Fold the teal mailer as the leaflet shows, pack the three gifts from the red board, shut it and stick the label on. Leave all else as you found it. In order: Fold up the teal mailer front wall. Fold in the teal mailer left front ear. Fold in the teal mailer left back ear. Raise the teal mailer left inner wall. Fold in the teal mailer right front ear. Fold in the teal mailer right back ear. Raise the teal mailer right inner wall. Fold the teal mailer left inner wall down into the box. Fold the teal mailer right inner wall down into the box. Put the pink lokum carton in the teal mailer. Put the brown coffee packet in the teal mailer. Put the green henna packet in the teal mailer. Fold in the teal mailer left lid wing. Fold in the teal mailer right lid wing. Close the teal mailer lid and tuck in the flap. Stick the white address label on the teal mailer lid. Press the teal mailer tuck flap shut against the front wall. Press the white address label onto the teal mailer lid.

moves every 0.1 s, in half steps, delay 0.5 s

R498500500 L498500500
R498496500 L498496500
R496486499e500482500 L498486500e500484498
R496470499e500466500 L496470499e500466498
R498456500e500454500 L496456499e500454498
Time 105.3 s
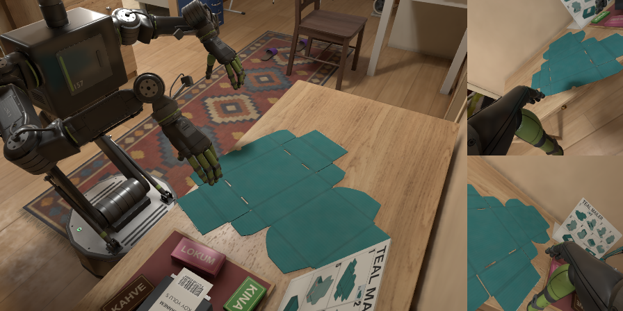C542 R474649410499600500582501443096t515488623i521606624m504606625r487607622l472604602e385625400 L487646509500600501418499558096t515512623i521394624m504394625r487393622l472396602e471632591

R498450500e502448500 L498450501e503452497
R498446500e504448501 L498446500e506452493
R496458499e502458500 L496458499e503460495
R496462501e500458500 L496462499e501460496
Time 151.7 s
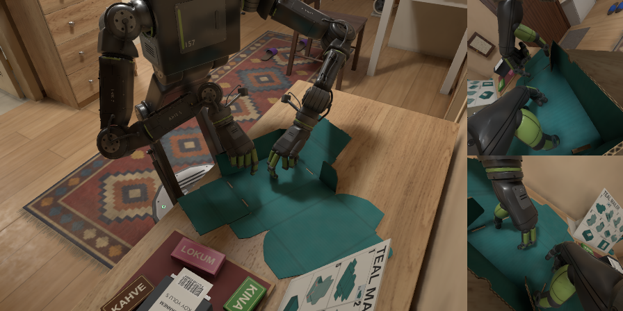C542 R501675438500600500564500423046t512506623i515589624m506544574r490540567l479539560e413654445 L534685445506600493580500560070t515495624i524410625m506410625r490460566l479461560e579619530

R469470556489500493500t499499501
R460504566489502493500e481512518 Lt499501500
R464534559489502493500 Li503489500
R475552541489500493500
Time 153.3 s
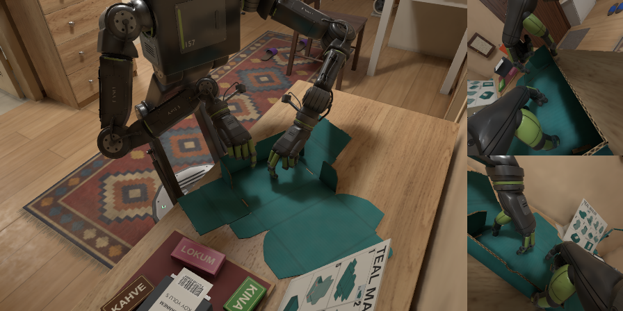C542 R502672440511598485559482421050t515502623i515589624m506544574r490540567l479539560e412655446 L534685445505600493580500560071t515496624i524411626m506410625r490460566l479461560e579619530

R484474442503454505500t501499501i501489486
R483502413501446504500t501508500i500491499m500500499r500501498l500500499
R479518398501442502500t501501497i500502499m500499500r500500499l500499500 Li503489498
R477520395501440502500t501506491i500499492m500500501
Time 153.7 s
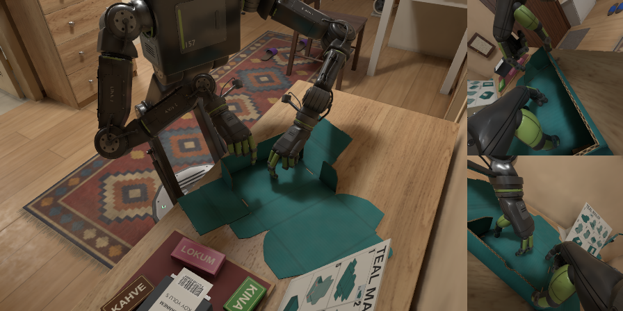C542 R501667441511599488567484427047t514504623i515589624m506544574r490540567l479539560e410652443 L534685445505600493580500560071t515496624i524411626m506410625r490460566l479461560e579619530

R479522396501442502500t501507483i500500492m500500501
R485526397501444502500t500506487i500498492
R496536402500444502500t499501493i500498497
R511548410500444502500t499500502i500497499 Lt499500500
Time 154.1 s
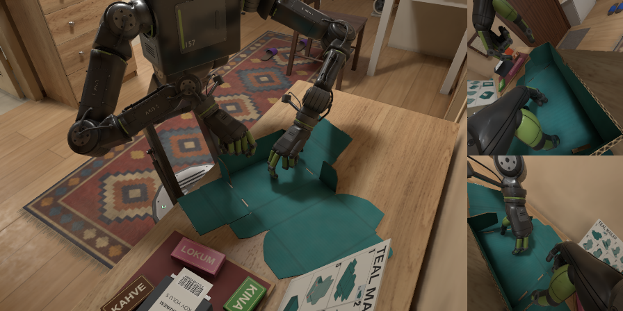C542 R497660431510599493588488453041t515506624i516579615m506544574r490540566l479539560e398640432 L534685445505600493580500560070t515495624i524410626m506410625r490460566l479461560e579619530

R521568427500452500500t500509499i502490496m500500497r500501498l500501498
R524582446500462500500t500503499i500498500m500500499r500501500l500501500
R513562472500478502500t501500497i500502499r500500501
Rm500500501l500500501 Li502488500
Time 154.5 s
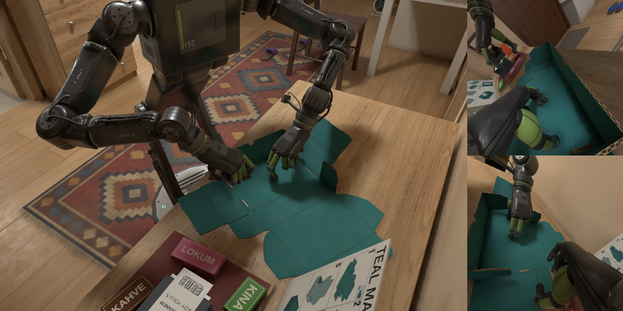C542 R494665408509600499599491494031t516516609i515580610m506544575r490540566l479539560e390626426 L534685444506600493580500560070t515496624i524411625m506410625r490460566l479461560e579619530

Rm500500501
R496502501i500501500
hold
R498506500 Lt501500500i503488499
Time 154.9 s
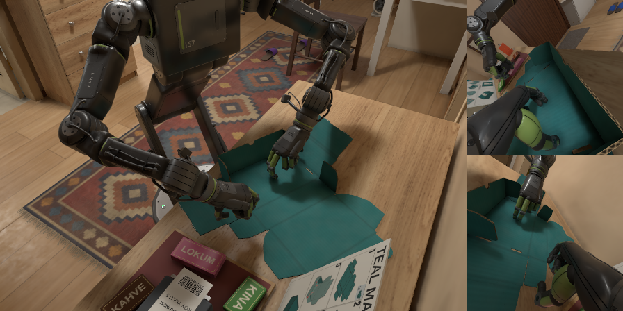C542 R498678392509600503595491529023t516520608i517572607m506544573r490540565l479539559e406629422 L534685444506600493580500560070t515496624i524411625m506411625r490460566l479461560e579619530

R498528501
R495554503
R495556505
R497538503 Li503488498
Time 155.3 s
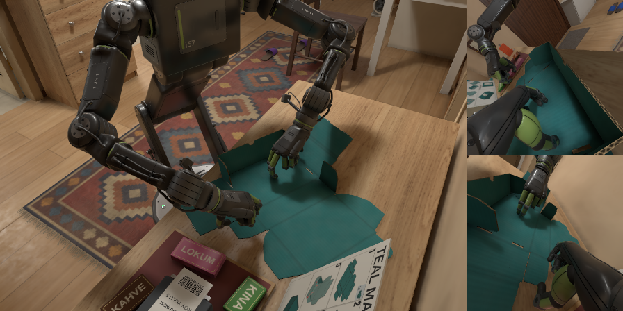C542 R498680391508600503594491532029t516517607i516577607m506544574r490540566l479539560e409629422 L534685445505600493580500560070t514496624i523411626m506410625r490460566l479461560e579619530

R505520505
R512514511t499500500
R517512515
R517512515
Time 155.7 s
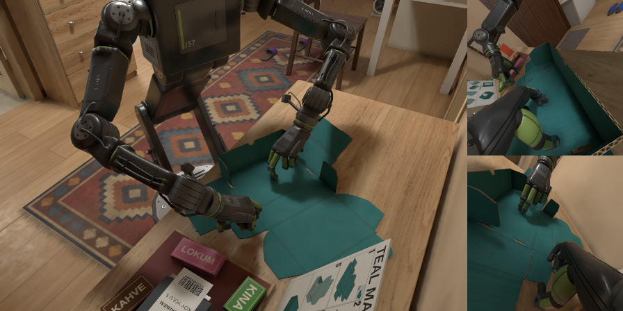C542 R498686391508600503594492532029t516517607i516577607m506544574r490540566l479539560e410631423 L534685445505600492580500560070t515496624i524411626m506410625r490460566l479461560e579619530

R513512514
R509514513503498497500
R507510512508498485500
R505508512511500474500
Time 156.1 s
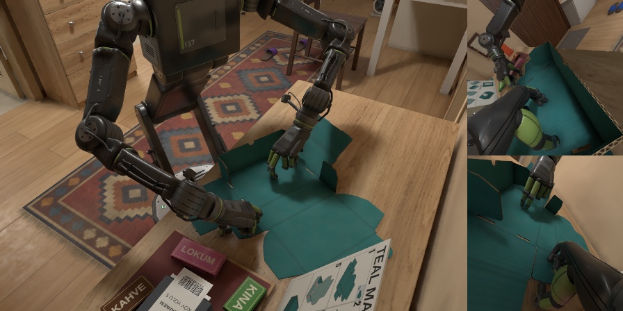C542 R499690391508600502595492531029t516517607i516577607m506544574r490540566l479539560e412633424 L534685445505600492580500560071t515496624i523411625m506410625r490460566l479461560e579619530

R505506512512500468500t500503499 Li503487499
R503506511513500466500t500504499 Li503486499
R505504512513500464500t500505498
R507502512513498466500
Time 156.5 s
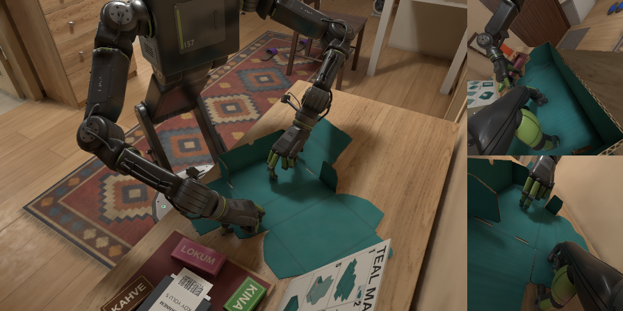C542 R501690392508600502595492532031t516514607i516577607m506544574r490540566l479539560e413633424 L533685444506600493580500560070t515496624i523412625m506410625r490460566l479461560e579619530

R509498513511498472500t501505498
R513496514510500478500 Li504485498
R514494516507500481500t501506498
R513490516507498481500
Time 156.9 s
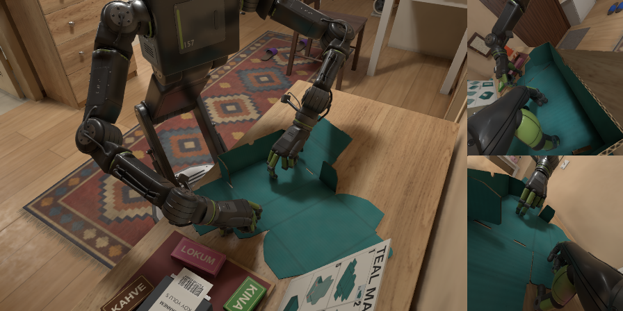C542 R501688392527596508591472530032t515514607i516577607m506544574r490540566l479539560e410637427 L533685444506600493580500560070t515496624i523412625m506410625r490460566l479461560e579619530

R511492515 Li503484498
R509496515504500493500t503503499 Li502486498
Li501487499
Rt504502499
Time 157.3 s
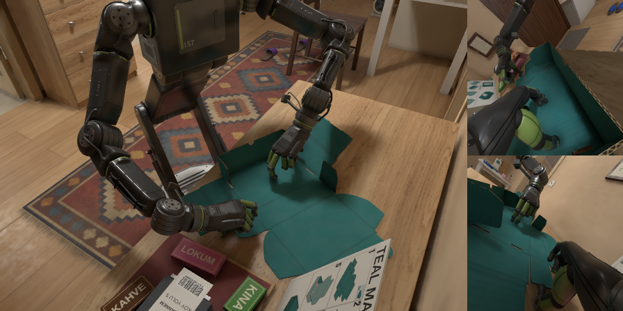C542 R501685392543589514585455528030t515515607i516577607m506544574r490540566l479539560e409641430 L533685444505600493580500560070t515496624i524412626m506410625r490460566l479461560e579619530

Rt505502499 Lt499499500i500487499
R514492512500498500500
R515484512499496504500t506501499 Li500487498
R517478513500494506500 Li501488498
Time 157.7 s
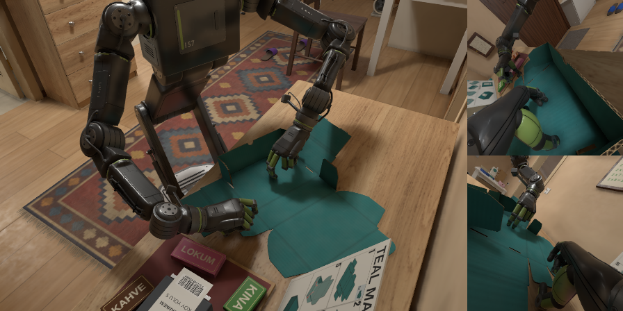C542 R501684392549585516581448527028t514518606i516577607m506544574r490540566l479539560e409642431 L533685444505600493580500560071t515496624i525410625m506410625r490460566l479461560e579619530

R517478513500494506500t504501500 Li501488498
R524474519497490514500e539470475 Li501488498
R530470526493488521500t502500500 Lt501500500
R537472532490486524500
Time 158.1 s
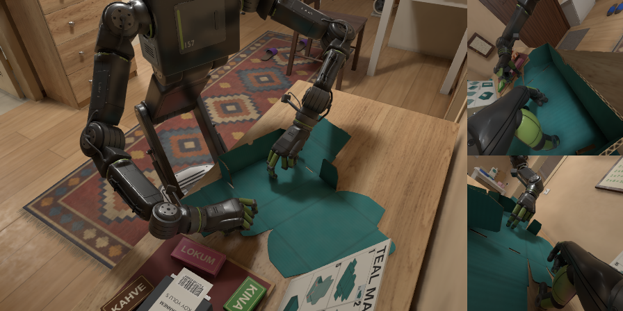C542 R502683392549585516581448528028t515518606i516577607m506544574r490540566l479539560e409642431 L533685445505600493580500560071t515496624i524410626m506410625r490460566l479461560e579619530

R538478537488484524500t501500500 Li501489499
R542486538488486524500
R542496538487492526500t501499500 Lt501501500
R541512535490496522500 Li501490499
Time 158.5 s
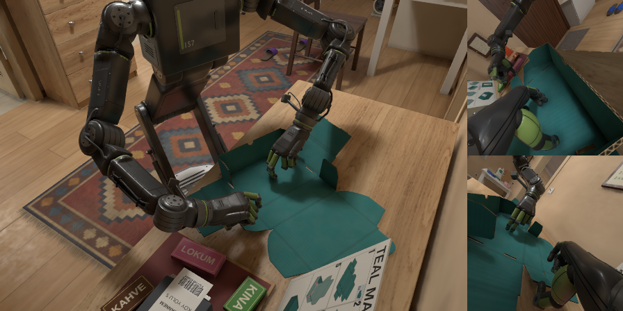C542 R504678393542589517583454533028t518518606i516577607m506544574r490540566l479539560e411638428 L533685445505600493580500560070t514495624i524410625m506410625r490460566l479461560e579619530

R537524532494498515500t500498501
R532538529t500497501
R527550525t500494502 Li501491500
R523556522t499490502 Li501492500
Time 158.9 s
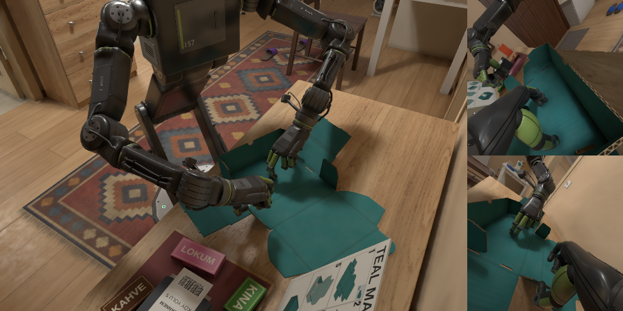C542 R511671398524596512585473545027t518518606i516577607m506544574r490540566l479539560e417631422 L533685445505600493580500560070t515495624i524409625m506410625r490460566l479461560e579619530

R531534522501500496500t499495501 Lt501502501
R528530521501500496500 Lt500501500i500492499
R522534520t499499500 Lt500499500i500492499
R516538517t499501499 Lt500497500i500497500m500502500
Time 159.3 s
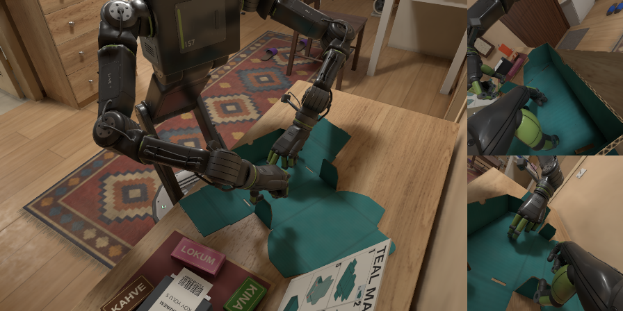C542 R519672404513599506586485548022t517524605i516577607m506544574r490540566l479539560e425629421 L533685445505600493580500560071t514495624i524409625m506410625r490460566l479461560e579619529

R511540513 Lt500490500i500503500m500505499r500500498l500500498
R504526507t500502499 Lt501485500i500506500m500507499r500500497l501500497
Lt501489500i500505500m500504500r500500497
Lt501495500m500500501r500500497l501499497
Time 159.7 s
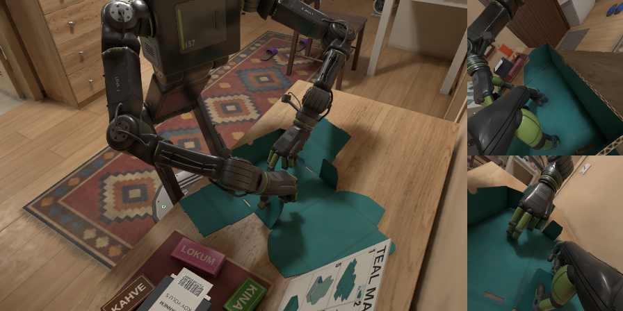C542 R526681409513599508586485548032t517513608i516577607m506544574r490540566l479539560e431633425 L533685445505600493580500560071t515496625i524409626m506410625r490460566l479461560e579619530

Lt501500500m500497500r500500497
Rt499500500 Lt501502500i500500501m500497500r500500497l500500498
R499514506 Lt501503500m500497500r500499498l500499499
R490494499 Li501499501
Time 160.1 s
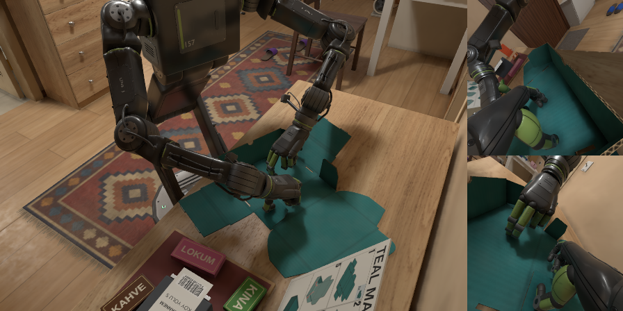C542 R528687410514599507587485548031t516515607i516577607m506544574r490540566l479539560e434635427 L533685445505600493580500559065t514492624i523411625m506415625r490460565l479461558e579619529

R480468491e503478486 Lt501504500r500499501l500500501
R465450477500500500500e493472480 Lm500499500r500500502l500501502
R452450469e488474481 Lt500505500r500500503l500501502
R446464470 Li500499500l500501502
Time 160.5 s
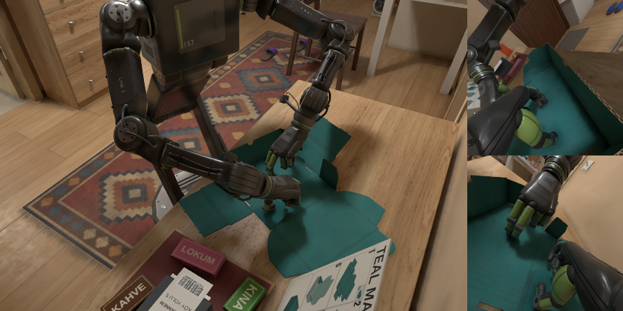C542 R528687410513599507587485547030t516516607i516577607m506544574r490540566l479539560e434635427 L532685444506600493580499559061t514490624i523413625m506414625r490460561l479460555e579619529

R441470466500500502500
R422476466t501500500 Lt500503500r500500501l501500501
R403478467500498502500 Lm500499500l501500501
R388490478499496504500 Lr500500501
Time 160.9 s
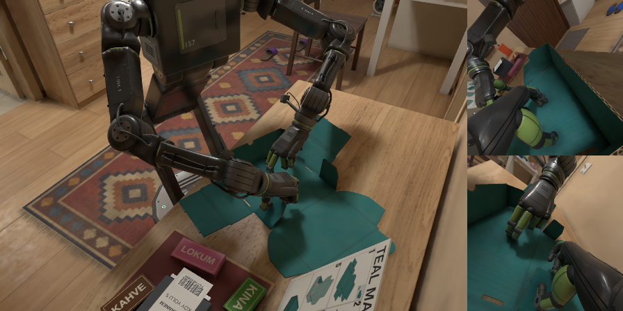C542 R525681408513599507586485548029t515516607i516577607m506544574r490540566l479539560e430632424 L533685444505600493580500560063t515490624i524412625m507412625r490460561l479460555e579619529

R385500489499496504500 Ll500500501
R385508499499496504500e434488506 Li500499501
R387516506499496504500
R397534517497498503500
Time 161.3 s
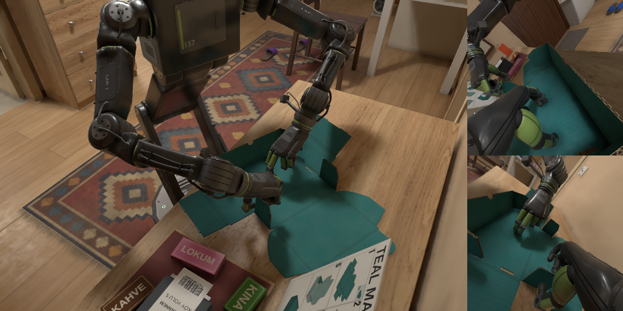C542 R511674400512599506587486548029t516516607i516577607m506544574r490540566l479539560e419629421 L533685444506600493580499560065t515492624i524412624m507412625r490460564l478461557e579619529

R413550527499498504500
R447540523
R481518510500498502500
R500504502
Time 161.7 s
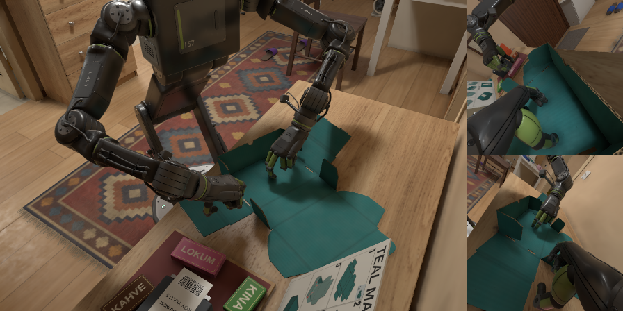C542 R487673397510599506585488551029t516516607i516577607m506544574r490540566l479539560e400626423 L532685444506600493580499560066t515492624i524412624m507411625r490460564l479461558e579619529

hold
R501504502
R502528507
R505554512
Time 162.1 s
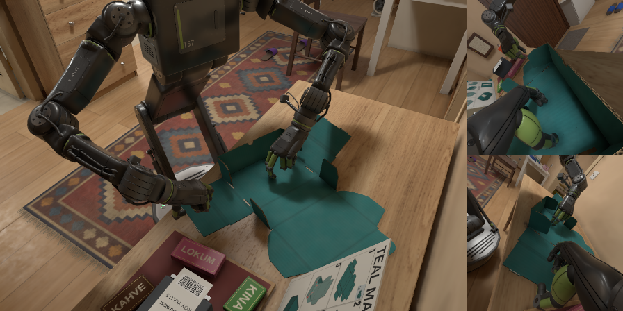C542 R469680401508600505585491552029t516516607i516577607m506544574r490540566l479539560e384625428 L532685444506600493580499560066t514493624i523413624m507411625r490460564l479461558e579619529

R506554510
R505538505
R507520506
R513514514t499500500
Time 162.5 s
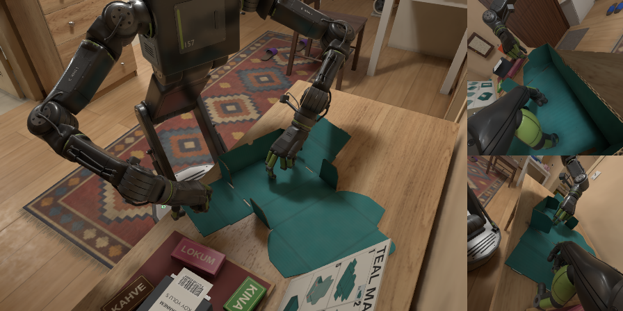C542 R468681401507600505584491553029t516516607i516577607m506544574r490540566l479539560e385625428 L532685444506600493580499560066t514493624i523413625m507411625r490460564l479461558e579619529

R518514517
R518514517
R513514514
R511514513505500497500
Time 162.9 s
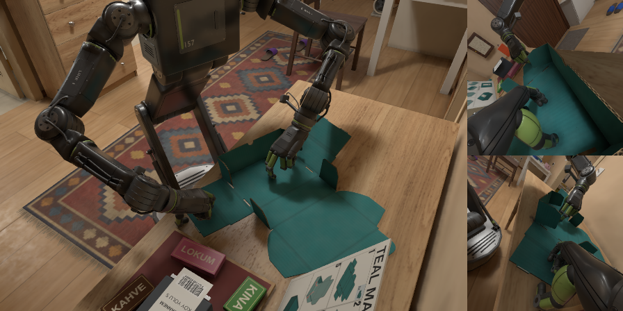C542 R470689402507600505584491553029t517516607i516577607m506544574r490540566l479539560e387629429 L532685444506600493580499560066t514493624i523412625m507411625r490460564l479461558e579619529

R509512513509500488500
R507508512517498475500t499503499
R505508512520498470500
R505506512520498470500t499504499
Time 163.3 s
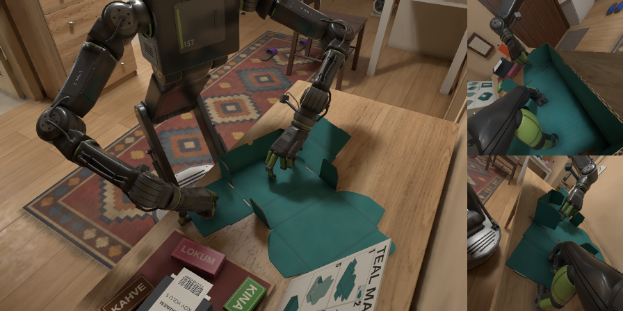C542 R472690403506600503585493552030t516515607i516577607m506544574r490540566l479539560e388629429 L532685444506600493580500559066t514493624i523413625m507411625r490460564l479461558e579619529

R507506512520498470500t499505499e532528504
R509502513521498468500t499505499
R511500515517498473500
R513498516516498479500t498506498
